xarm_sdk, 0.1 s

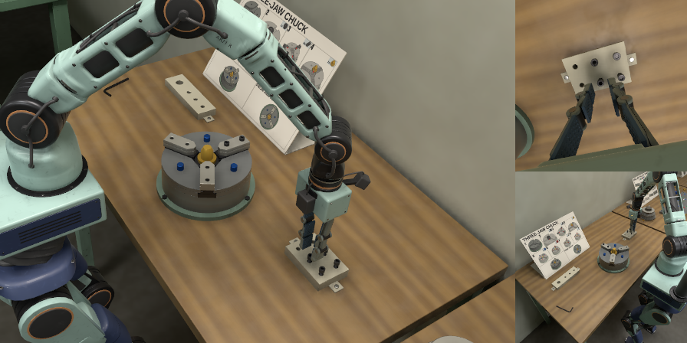R 446 -330 75, 1 0 -100, -1 -100 0, 27. Base. Camera -210 -955 1049, 47 59 -66, 82 -56 8
arm.set_servo_cartesian([446.4, -329.9, 75.1, 180.0, -0.4, -0.7])
arm.set_gripper_position(167)
base.move(0.0, 0.0, 0.0)

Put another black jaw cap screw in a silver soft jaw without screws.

arm.set_servo_cartesian([448.2, -329.7, 66.6, 180.0, -0.4, -0.7])
arm.set_gripper_position(186)
base.move(-0.1, 0.1, 0.0)
